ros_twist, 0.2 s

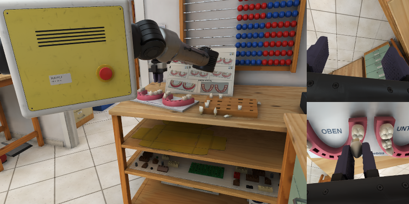R 490 -445 902, 0 0 -100, -80 -60 1, 18. L 448 15 1140, 0 0 -100, 0 -100 0, 94. Base. Camera -673 18 1196, 89 -32 -32, -36 -93 -6

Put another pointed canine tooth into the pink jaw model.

right_twist: {linear: {x: 0.167, y: 0.241, z: -0.044}, angular: {x: 0.00, y: 0.01, z: 1.12}}
right_gripper: {position: 0.011}
left_twist: {linear: {x: 0.000, y: 0.000, z: 0.000}, angular: {x: 0.00, y: 0.00, z: 0.00}}
left_gripper: {position: 0.094}
cmd_vel: {linear: {x: 0.000, y: 0.000}, angular: {z: 0.00}}
